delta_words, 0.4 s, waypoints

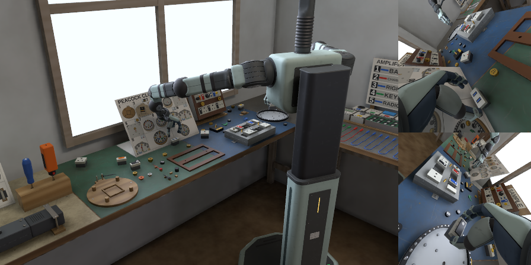R 422 689 1988, -1 100 0, -97 -1 -24, 40, tips 12 13 104, 20 65 105, 5 65 105, -8 36 47. L -147 734 1679, 0 100 0, -70 0 -71, 58, tips 12 -4 105, 20 -75 105, 5 -75 105, -8 -34 55. Base. Camera 800, -1 40 92, 100 2 0

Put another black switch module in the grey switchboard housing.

R right 0 close 15t502522495i499489498m500489497r500500500 L right 2 down 31 away 2 close 1t500499500i500500500m500500500r500500500 B500500500
